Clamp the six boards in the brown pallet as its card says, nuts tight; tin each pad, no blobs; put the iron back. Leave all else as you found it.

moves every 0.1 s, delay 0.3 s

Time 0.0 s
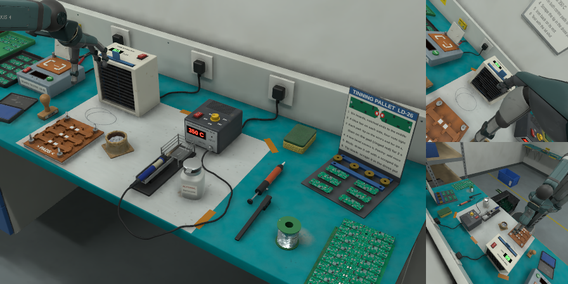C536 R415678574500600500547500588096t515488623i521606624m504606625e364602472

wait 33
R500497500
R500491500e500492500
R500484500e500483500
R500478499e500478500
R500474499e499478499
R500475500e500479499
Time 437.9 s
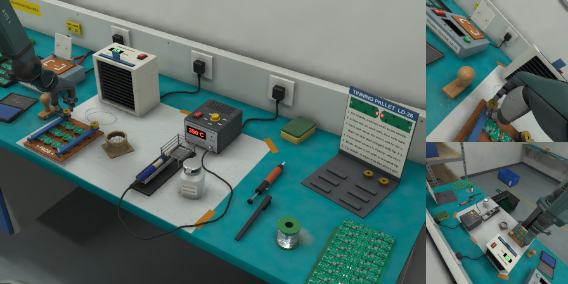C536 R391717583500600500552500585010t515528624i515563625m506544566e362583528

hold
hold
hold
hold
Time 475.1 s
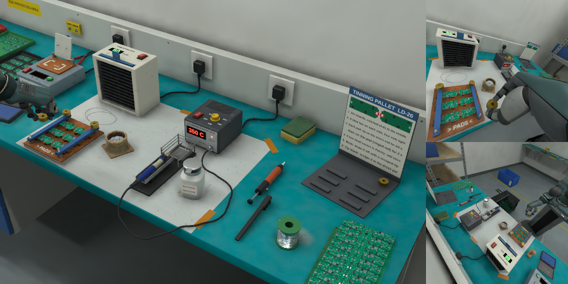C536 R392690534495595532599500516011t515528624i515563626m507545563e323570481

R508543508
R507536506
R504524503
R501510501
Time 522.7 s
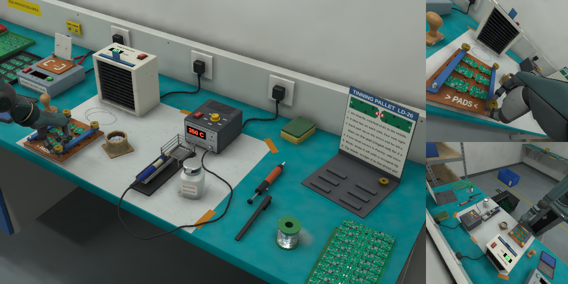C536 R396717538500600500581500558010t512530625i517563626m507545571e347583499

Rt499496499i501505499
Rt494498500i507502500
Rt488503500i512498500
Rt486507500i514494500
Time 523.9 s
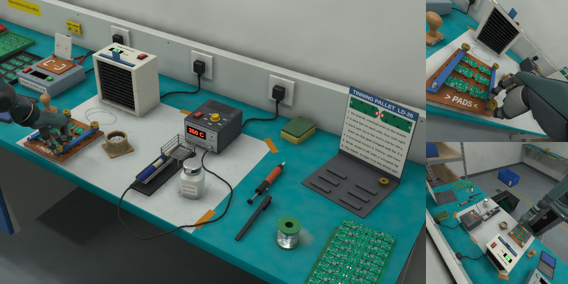C536 R396717538500600500581500558001t502535624i528559625m507545571e347583499

Rt510505498i494494497
Rt511506498i494494497
Rt511507498i494493497
Rt510508498i495493497
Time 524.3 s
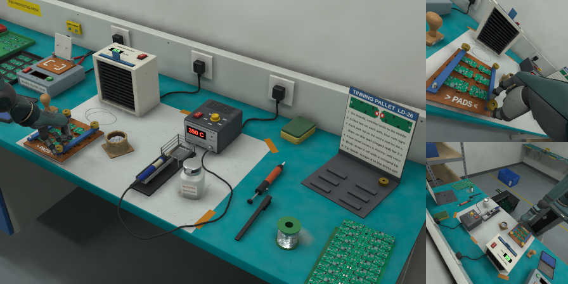C536 R396717538500600500581500558006t506532624i524561625m507545571e347583499

Rt508509498i496492498
Rt504499500i497501500
Rt502496500i498504500
Rt501495500i500504500
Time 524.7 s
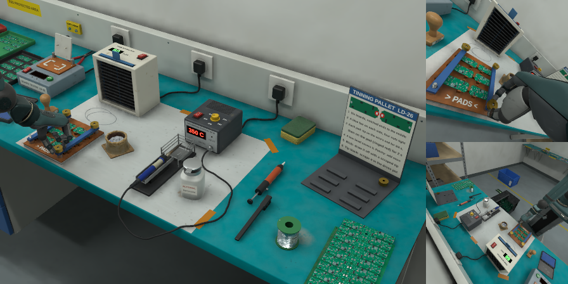C536 R396717538500600500581500558010t513529625i517563625m507545571e347583499

Rt496497500i504503500
Rt490501500i510500500
Rt486505500i514495500
Rt487507500i512493500
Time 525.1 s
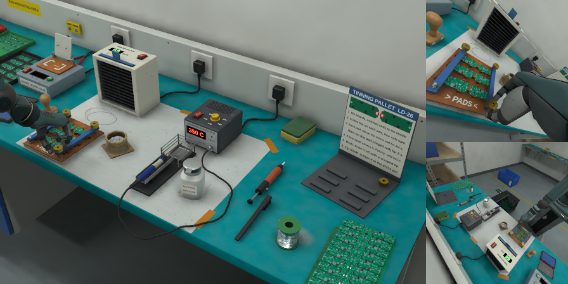C536 R396717538500600500581500558016t514525625i516567625m507545571e347583499

Rt494508499i506492499
Rt502510499i498491498
Rt507511499i494490498
Rt509507500
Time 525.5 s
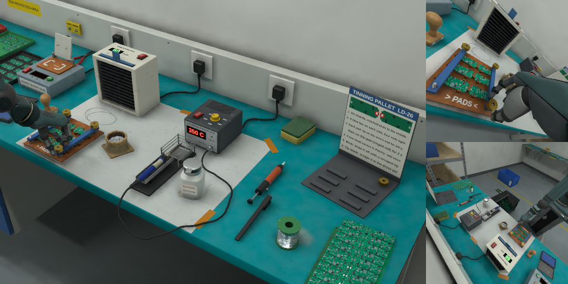C536 R396717538500600500581500558007t499531625i531561625m507545571e347583499

Rt508505500i496494498
Ri496494497
Rt509504499i495495498
Rt510504498i494495497
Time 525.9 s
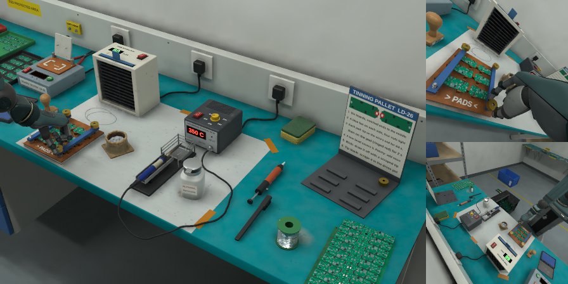C536 R396717538500600500581500558001t503535625i528558625m507545571e347583499

Rt511505498i494495498
Rt511506498i494494497
Rt510507498i494493498
Rt509508498
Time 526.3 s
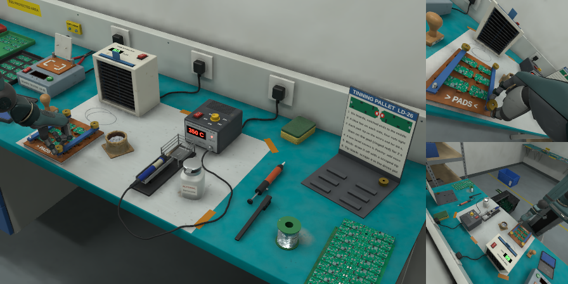C536 R396717538500600500581500558007t507532624i523562625m507545571e347583499

Rt505499500i496501500
Rt503497500i498503500
Rt502495500i499505500
Rt498497500i502504500
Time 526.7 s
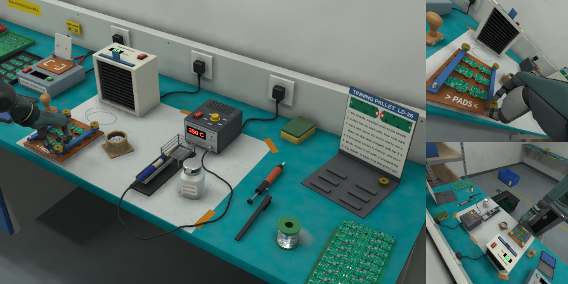C536 R396717538500600500581500558010t514529625i516564626m507545571e347583499

Rt492499500i508501500
Rt487504500i513497500
Rt486507499i513493499
Rt491508499i508492499
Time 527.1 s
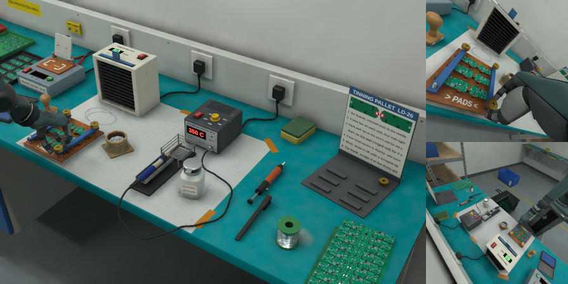C536 R396717538500600500581500558016t513525625i518568626m507545571e347583499

Rt499509500i501492499
Rt506510500i496491499
Rt508510499i494490498
Rt508505499i496493498
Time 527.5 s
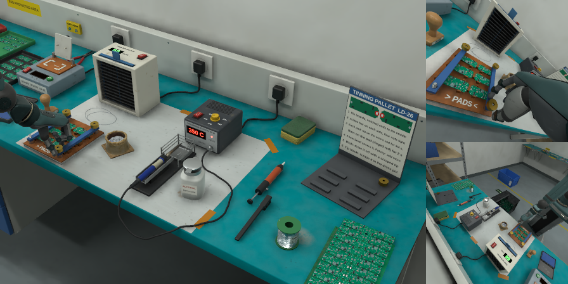C536 R396717538500600500581500558004t500533624i530560625m507545571e347583499

Ri496494498
Rt508504499i495495497
Rt509504499i494495497
Rt511504498i494495497
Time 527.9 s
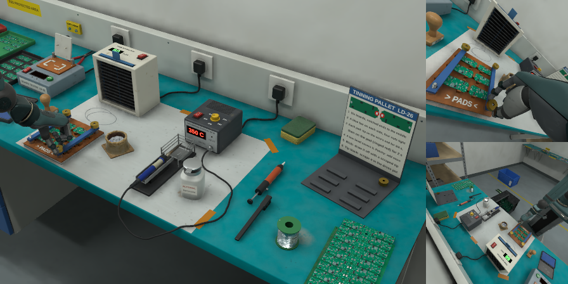C536 R396717538500600500581500558001t503535624i528558625m507545571e347583499

Rt511505498i494494497
Rt511506498i494494498
Rt510508498i495493498
Rt509508498
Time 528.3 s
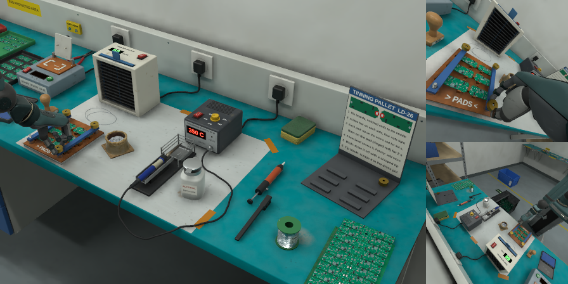C536 R396717538500600500581500558007t507532624i522562625m507545571e347583499

Rt505498500i497502500
Rt504495500i499505500
Rt502495500
Rt496497500i505503500
